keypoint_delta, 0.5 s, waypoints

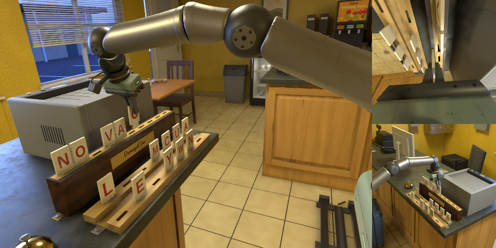R -178 224 753, 14 92 37, -89 -5 45, 5. Base. Camera 405, -2 35 94, 100 7 0

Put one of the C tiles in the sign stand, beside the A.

R485514512494499503503499498 B500500500
